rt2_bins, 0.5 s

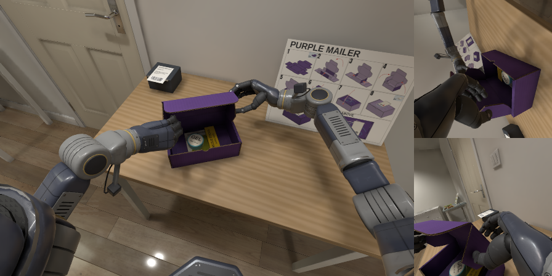R 601 32 943, -34 81 -48, 80 52 30, 41, tips 15 19 124, 21 75 126, 4 75 125, -13 75 122, -27 77 110. L 449 214 939, 84 22 -50, -20 98 9, 26, tips 15 -26 124, 21 -67 126, 4 -68 126, -13 -67 122, -27 -70 109. Base. Head 12 52. Camera 107 16 1385, 60 13 -79, 21 -98 0

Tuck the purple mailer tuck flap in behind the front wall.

0 128 128 128 128 128 128 148 128 128 128 128 128 128 128 128 128 128 128 128 128 128 128 112 145 131 116 148 128 93 128 144 128 128 113 128 128 113 128 128 112 128 128 112 127 128 128 128 128 128
